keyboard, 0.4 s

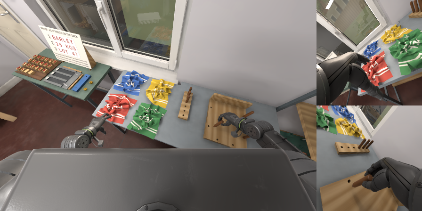R 383 613 213, -1 100 1, -23 -1 97, 11, tips 13 27 105, 20 51 105, 5 49 105, -8 36 47, -18 35 43. L -298 594 192, 3 98 21, -14 21 -97, 81, tips 13 11 103, 20 -89 104, 5 -90 105, -8 -33 56, -18 -33 50. Base. Head 0 62. Camera 761, 0 88 47, 100 0 0

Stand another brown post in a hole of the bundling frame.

R> d68 s68 e5 x11
